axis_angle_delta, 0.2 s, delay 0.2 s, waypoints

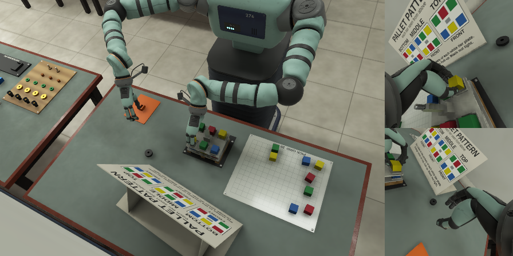R 560 -250 149, -5 14 -99, 94 33 0, 38, tips 12 13 105, 18 64 105, 3 64 105. L 555 -21 86, 3 -3 -100, -98 -21 -3, 19, tips 12 -23 104, 18 -55 106, 4 -54 105. Base. Camera 1024 313 1008, -46 -32 -83, -43 89 -11

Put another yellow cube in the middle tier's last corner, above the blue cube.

right position: 0.0 0.1 0.0; rotation: 0.80 -0.28 -0.52 0.9; gripper: 3.9; thumb: 0.0 0.0 0.0; index: 0.1 0.0 0.0
left position: 0.0 0.1 -0.2; rotation: -0.12 -0.07 0.99 3.0; gripper: 0.4; thumb: 0.2 -0.8 -0.2; index: -0.2 0.9 -0.3; middle: 0.0 -0.1 -0.1
base: 0.0 0.1 0.0
